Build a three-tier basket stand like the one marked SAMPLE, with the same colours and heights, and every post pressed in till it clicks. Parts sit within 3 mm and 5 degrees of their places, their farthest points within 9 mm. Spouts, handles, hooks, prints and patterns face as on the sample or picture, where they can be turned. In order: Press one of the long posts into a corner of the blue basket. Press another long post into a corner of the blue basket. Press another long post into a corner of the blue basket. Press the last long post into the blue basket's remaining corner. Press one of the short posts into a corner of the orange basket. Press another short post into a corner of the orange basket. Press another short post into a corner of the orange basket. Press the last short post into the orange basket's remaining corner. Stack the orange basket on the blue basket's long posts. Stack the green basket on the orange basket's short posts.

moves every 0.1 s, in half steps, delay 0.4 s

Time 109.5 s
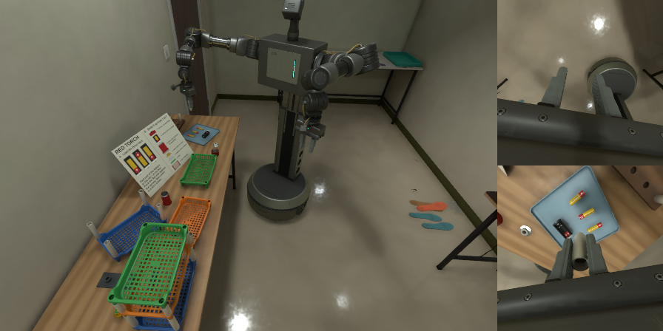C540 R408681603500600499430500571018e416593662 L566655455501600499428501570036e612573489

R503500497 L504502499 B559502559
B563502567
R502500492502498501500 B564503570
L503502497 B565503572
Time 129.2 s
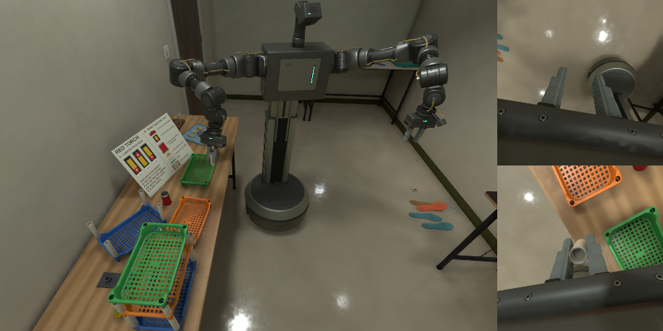C540 R461681465487594468407500538018e424599525 L687656476500600500400500498036e695573535

hold
hold
hold
hold
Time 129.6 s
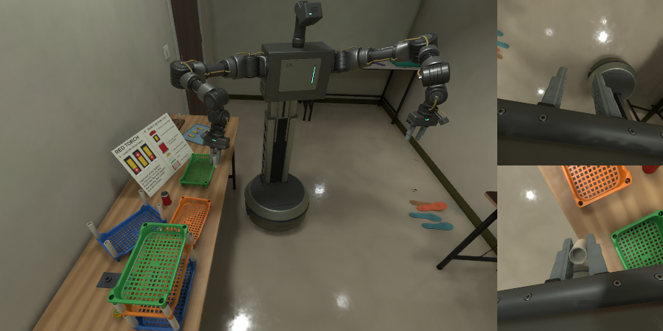C540 R463681463488594468407500536018e426599521 L689655478501600500400501496036e697573538

hold
hold
R497508495500496500500 B500500500
R495518488500490500500
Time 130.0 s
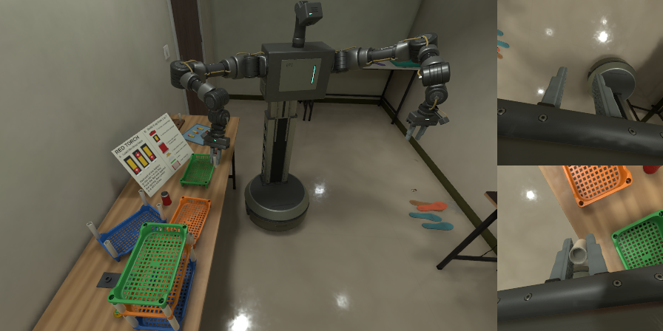C540 R464681463488594468406500535018e427599521 L690656479501600500400501496036e697573538

R491534476500484500500
R487550469500476500500
R483562461498470499500
R480568456498466499500
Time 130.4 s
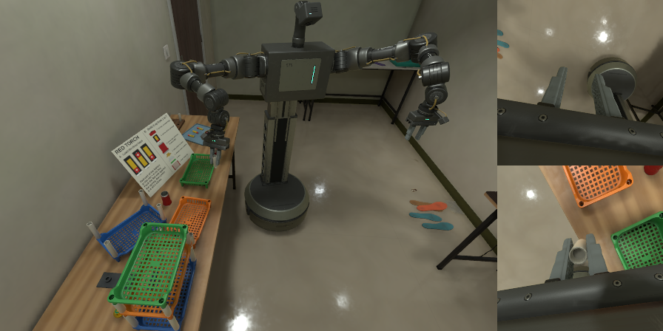C540 R463682462488594468406500534018e427599521 L690655479501600500400501496036e697573538

R481568454498466499500
R483568455500466500500
R484564457500468500500e517522478
R487556462498470499500
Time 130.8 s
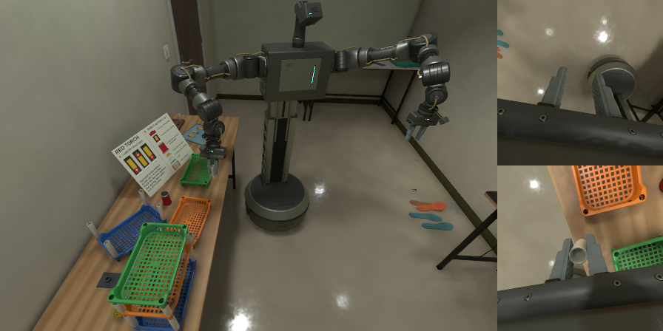C540 R460693455494594467401500516018e426604521 L690655479501600500400501496036e697573538

R490542472498478499500
R493526483498486499500
R497510491
R501504498500498500500
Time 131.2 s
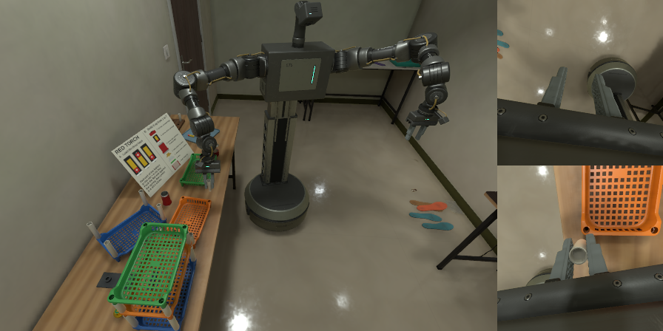C540 R456707446502594467400500493018e429610517 L690655479501600500400501496036e697573538

hold
hold
hold
R500514500
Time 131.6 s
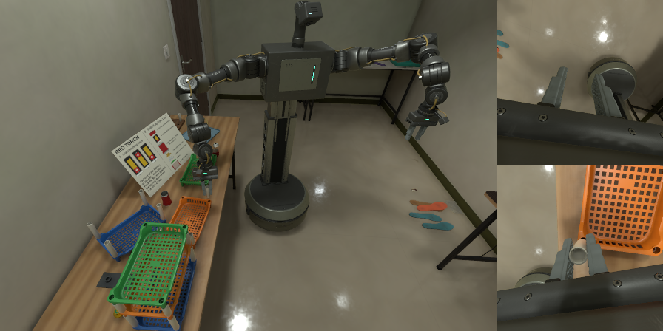C540 R455712443506594466401500484018e431613515 L690655479501600500400501496036e697573538

R500528500
R500534500
R501532498
R498526499
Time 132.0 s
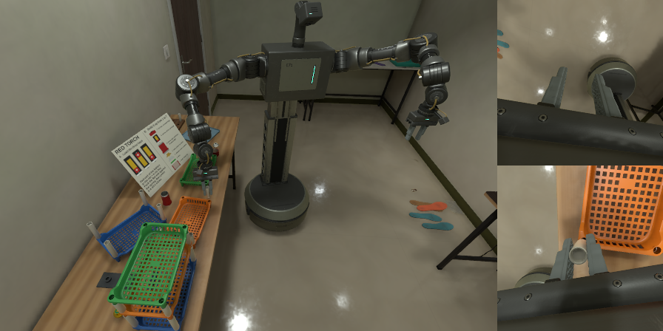C540 R455712443506594466401500484018e431613515 L690656479501600500400501496036e697573538

R500522500
R499520502
R499530502
R500540500
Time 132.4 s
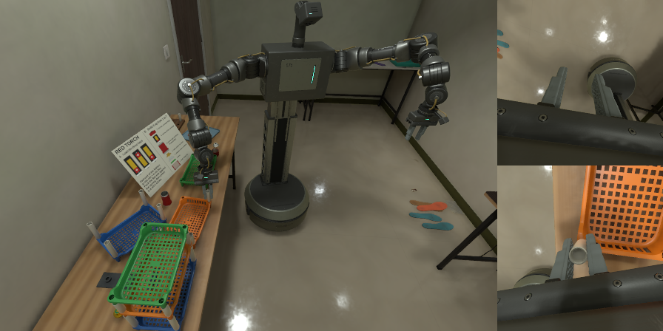C540 R455719443506594466401500484018e433616513 L690656479501600500400501496036e697573538

R499550497
R499552497
hold
hold
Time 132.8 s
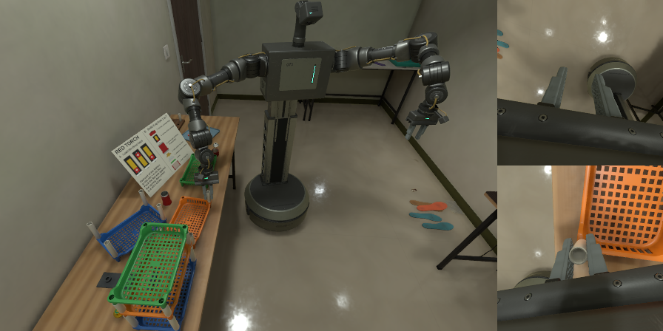C540 R455719442505593464401499485018e433618513 L690655480500600500400500496036e697573538

hold
hold
R494542498
R494530498e509502490
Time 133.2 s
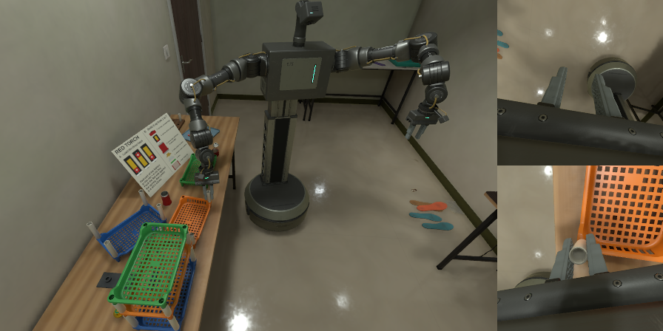C540 R456719442505593464401499485018e434619513 L691655481500600500400500496036e697573538

R494512500
R498492499
R499472502
R501454503
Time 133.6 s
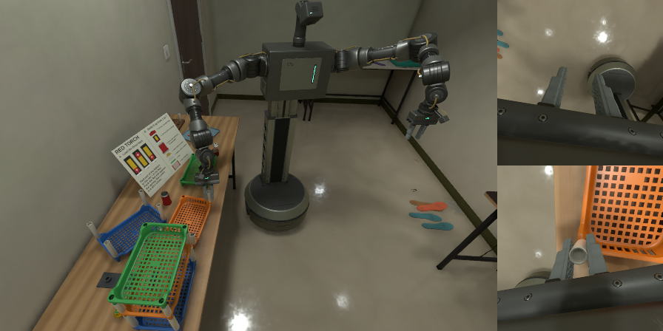C540 R456719442505593464401500484018e434619513 L691655480500600500400500496036e697573538

R503454505
R499466504
R497484501
hold
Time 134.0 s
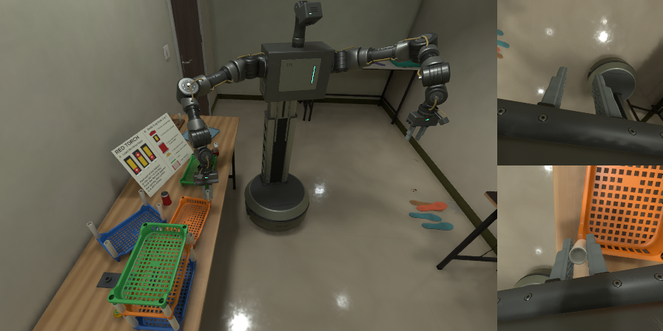C540 R455716442506594466401500484018e433616513 L690656478501600500400501496036e697573538

R501502498
hold
hold
hold
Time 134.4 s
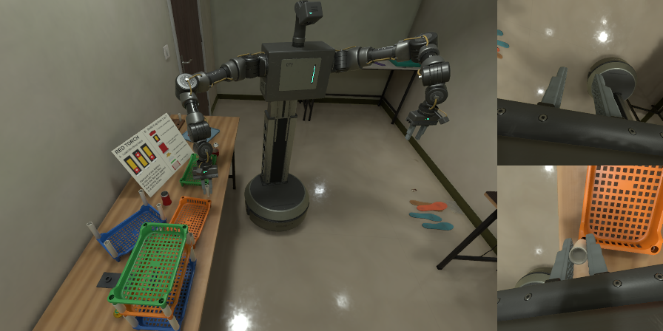C540 R455710443506594466401500484018e431612515 L690655479501600500400501496036e697573538

R500512500
R500526500
R500536500
R500540500
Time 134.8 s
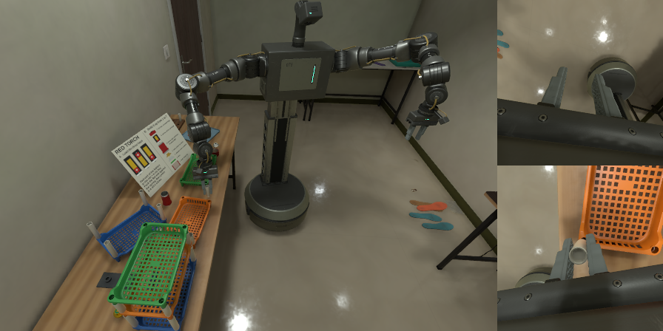C540 R455710443506594466401500484018e431612515 L690655479501600500400501496036e697573538

R500532500
R500524500
R500518500e506504494
R500516500
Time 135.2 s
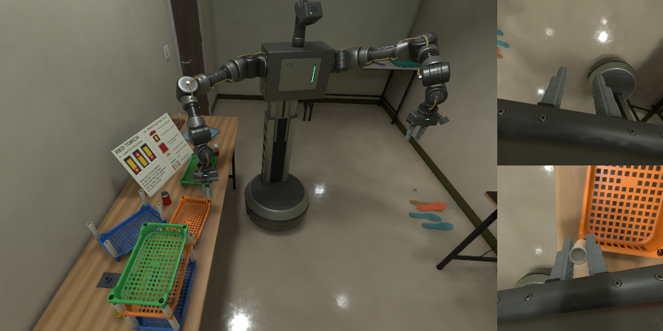C540 R455716443506594466401500484018e432615514 L690655479501600500400501496036e697573538

R500524500
R499522496
R501522498
R500530500
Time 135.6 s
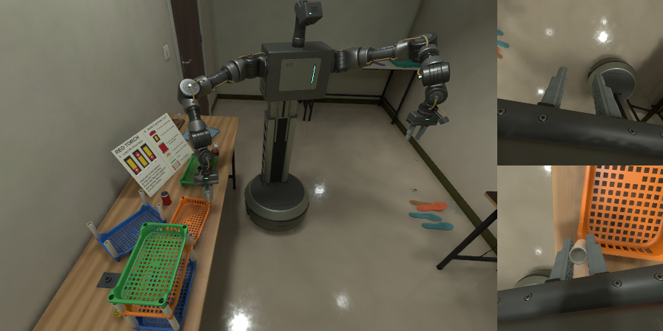C540 R455720443506594466401500484018e433617513 L690655479501600500400501496036e697573538

R500532500
hold
hold
hold
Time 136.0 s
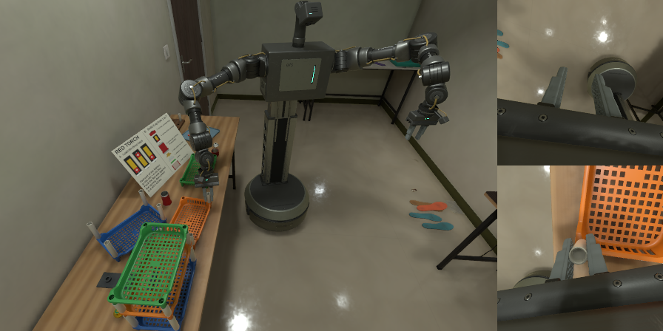C540 R455722442505594465401500484018e434619512 L690655480500600500400500496036e697573538

hold
R500516500
R497504501500500500518
R497500501
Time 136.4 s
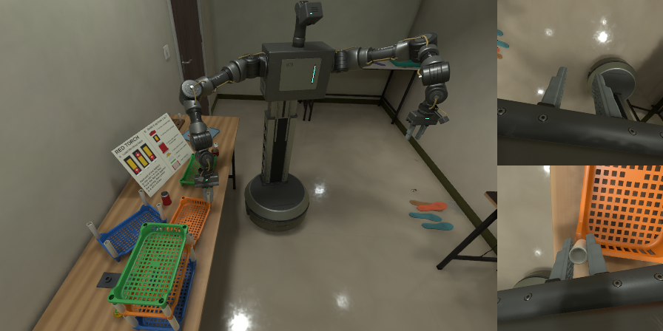C540 R455722442505594465401500484018e435619512 L690655480500600500400500496036e697573538

hold
hold
hold
hold
R500498500
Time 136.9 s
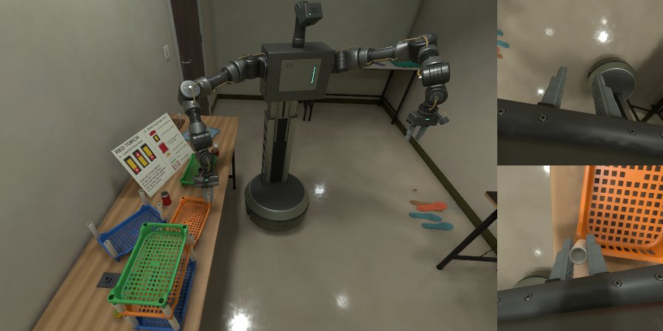C540 R455722442505594465401500484018e434619512 L690656479501600500400501496036e697573538

R500488500
R500472500
R500448500
R503432503e486460510
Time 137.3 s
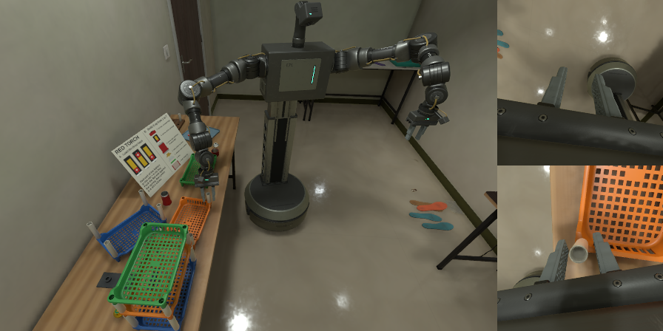C540 R455722442505594465401500484036e434619512 L690655479501600500400501496036e697573538

R520426510
R541434522
R564456535
R583480543
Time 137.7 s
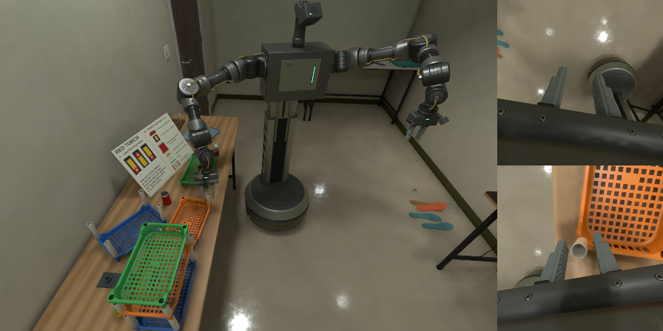C540 R455716442505594465401500484036e432616514 L690655479501600500400501496036e697573538

R590500547
R590510547e521500473
R581524543
R568532536
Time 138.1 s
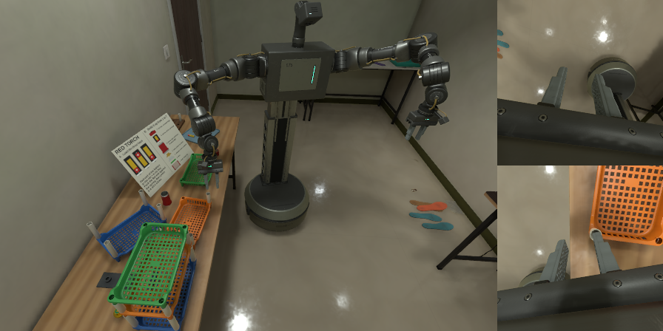C540 R463703446505594465401500484036e429609516 L690655479501600500400501496036e697573538

R543536524
R519532512
R503520503
R500506500
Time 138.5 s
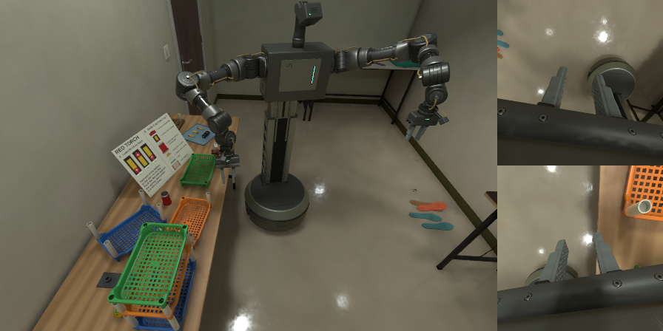C540 R481705456505593465401499484036e434609512 L690656479501600500400501496036e697573538

hold
hold
hold
B498500497
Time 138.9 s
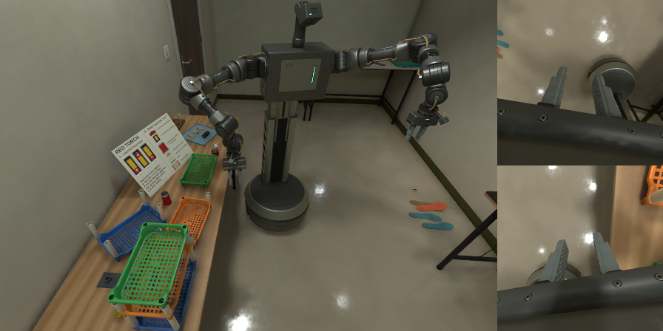C540 R487711459505594465401500484036e437613509 L690655479501600500400501496036e697573538

B493500489
B486500476
R496498505 L495496503 B478501464
R494498506 B471501453
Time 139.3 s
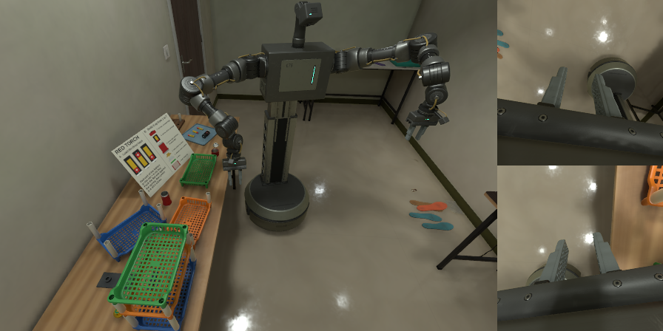C540 R487711459505594465401500484036e437613509 L690656479501600500400501496036e697573538

B466502445
B462502438
R499498502 L500500500 B457503431
B455503428
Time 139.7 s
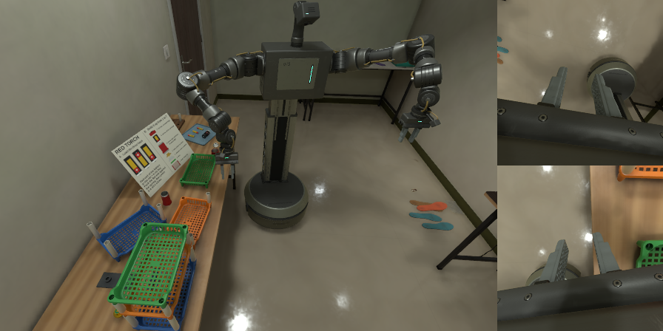C540 R474711473502594465400499493036e430613523 L677656475500600500400500505036e691573535

B455503426
B455503426
B456503428
R503500499 B458503432
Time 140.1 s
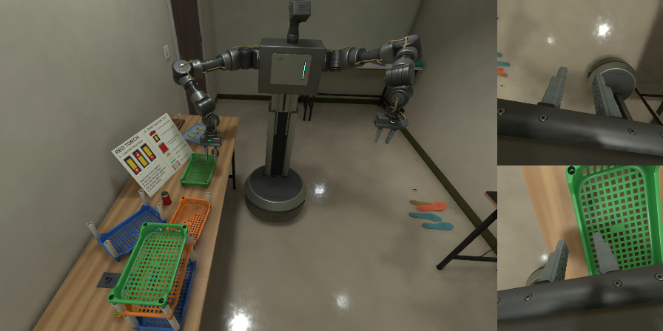C540 R447711512495594465401500513036e415613568 L648656473501600500403501525036e674573529

B463502440
B468502448
B474502457
R501502496 B481501469
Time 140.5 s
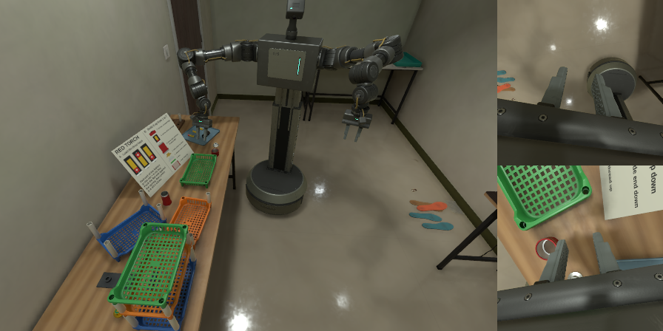C540 R428711561487594467406500535036e410613623 L614655478501600500411501546036e653573526

R500502494 L502504494 B488501481
R502500492 L504504495
L506504495
hold
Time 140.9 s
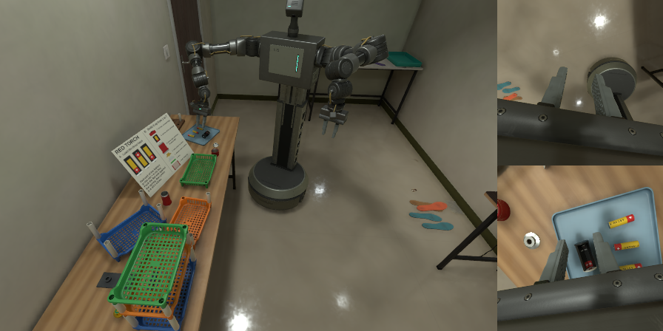C540 R423711596483593469413500549036e414613663 L594655485501600500419501559036e637573526

hold
hold
hold
hold
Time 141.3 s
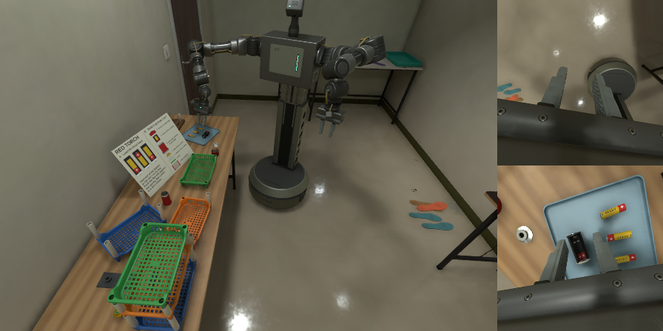C540 R423711599482594470414500551036e415613670 L592656486501600500420501560036e635573527

R501500498
hold
hold
hold
